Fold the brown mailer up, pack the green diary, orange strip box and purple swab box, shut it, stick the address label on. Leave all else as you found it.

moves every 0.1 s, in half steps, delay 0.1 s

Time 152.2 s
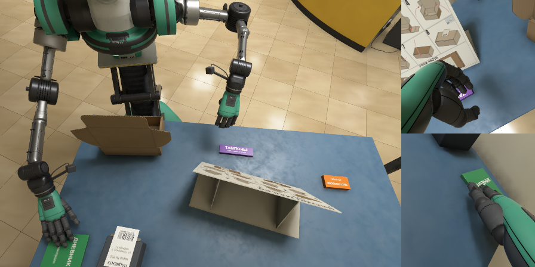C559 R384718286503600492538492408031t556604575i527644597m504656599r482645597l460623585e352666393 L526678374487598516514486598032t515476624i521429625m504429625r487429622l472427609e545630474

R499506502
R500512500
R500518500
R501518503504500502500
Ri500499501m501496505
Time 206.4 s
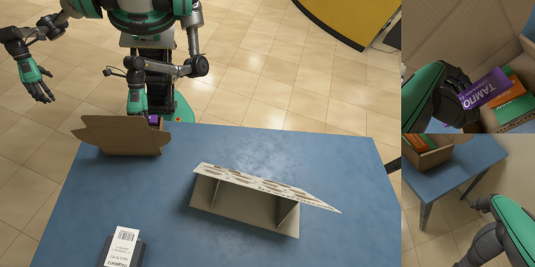C559 R346677409510599514530510405096t515481619i520609623m504613621r488614618l472611598e321666498 L442681372504600498502502600035t515478624i521428625m504428625r487429621l472430609e502674444

L470536473503504508500e507478483
L494526478
L501510492499500502500
hold
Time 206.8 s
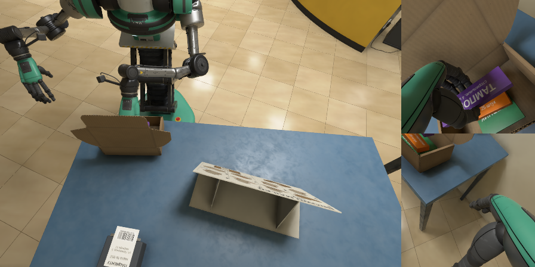C559 R346677409510599514530510405096t515481619i520609623m504613621r488614618l472611598e321666498 L436687368500600500506500600035t515478624i521428625m504428625r487429621l472430609e501670440

hold
L502506496
L500518494
L500534496
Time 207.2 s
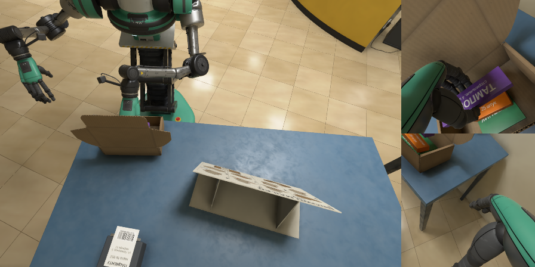C559 R346677409510599513530510405096t515481619i520609623m504613621r488614618l472611598e321666498 L436688368500600500505500600035t515478624i521428625m504428625r487429621l472430609e501670440

L501544498
L502548501
L502546501
L500534500
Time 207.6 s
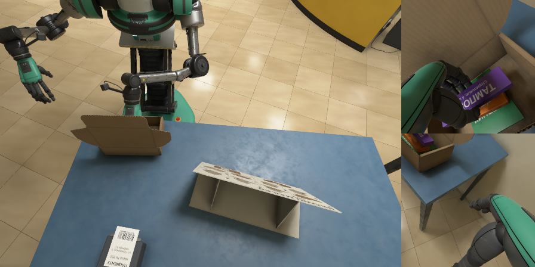C559 R346677409510599513530510405096t515481619i520609623m504613621r488614618l472611598e321666498 L436698367500600500506500600035t515478624i521428625m504428625r487429621l472430609e502673443

L500524500
L500512500
hold
hold
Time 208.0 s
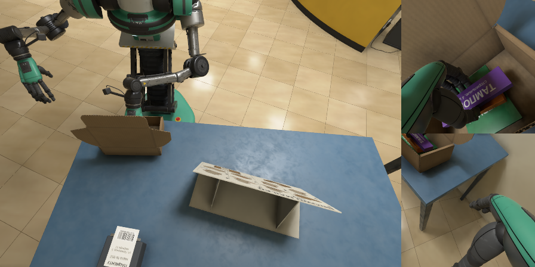C559 R346677409510599513530510405096t515481619i520609623m504613621r488614618l472611598e321666498 L436702367500600500506500600035t515478624i521428625m504428625r487429621l472430609e502674444

Lt499490498i500506499r501501500
Lt500497500i500502500m500501500r500501500
Lt500501500i500499500m500499500r500499500l500499500
Lt500501500i500499500m500498500l500498500
Lt500501500i500498500m500498500r500498500l500497500
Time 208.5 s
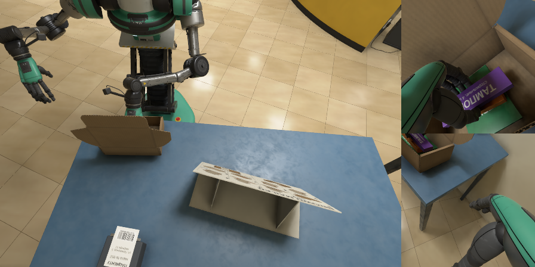C559 R346677409510599514530510405096t515481619i520609623m504613621r488614618l472611598e321666498 L436702367500600500506500600038t515480624i521427626m504427625r487428622l472430609e502674444

Lt500502500i500497500m500497500r500497500l500497500
Lt500505500i500494500m500495500r500493500l500493500
Lt500507500i500493500m500493500r500492500l500489500
Ll500490500
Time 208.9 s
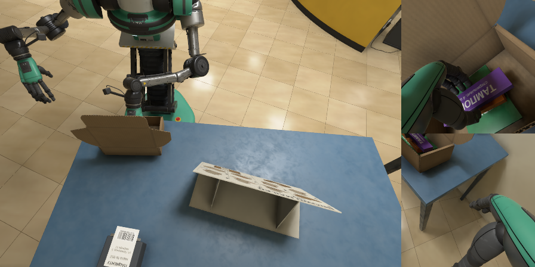C559 R346677409510599514530510405096t515481619i520609623m504613621r488614618l472611598e321666498 L436702367500600500506500600049t515485624i521421626m504421625r487421622l472421610e502674444

Li500498500r500497500
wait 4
L500496500
L499476502
L499452502
